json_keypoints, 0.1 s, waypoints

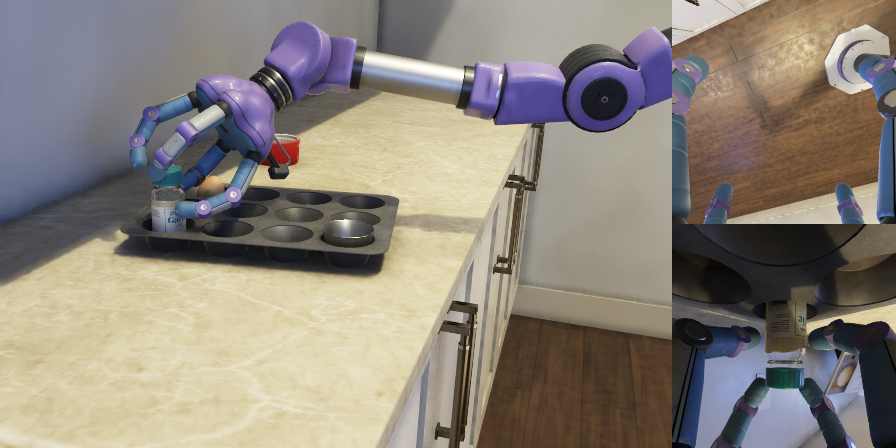R 935 -329 92, 72 41 -56, -2 82 57, 66, tips 0 -47 179, 47 2 178, 0 38 176, -38 0 176. L 444 406 285, 0 0 -100, 0 -100 0, 195, tips 0 110 179, 110 0 179, 0 -110 179, -110 0 179. Camera 817 638 356, -11 -94 -31, -99 10 4
{"right": {"points": [848.2, -378.5, 158.7, 935.9, -364.7, 67.2, 934.1, -294.1, 116.8], "thumb": [0.0, -47.4, 178.7], "index": [46.9, 1.8, 178.3], "middle": [0.0, 38.5, 175.9], "ring": [-38.1, 0.0, 175.7]}, "left": {"points": [444.0, 405.6, 405.3, 444.5, 297.9, 285.3, 444.2, 513.3, 285.3], "thumb": [0.0, 109.8, 178.8], "index": [109.9, 0.0, 178.8], "middle": [0.0, -109.9, 178.8], "ring": [-109.9, 0.0, 178.8]}}

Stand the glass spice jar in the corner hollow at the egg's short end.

{"right": {"points": [848.6, -379.5, 160.5, 935.8, -370.3, 64.2, 934.1, -288.4, 123.6], "thumb": [0.0, -50.6, 178.6], "index": [51.2, 0.3, 178.3], "middle": [0.0, 50.6, 178.2], "ring": [-50.7, 0.0, 178.1]}}
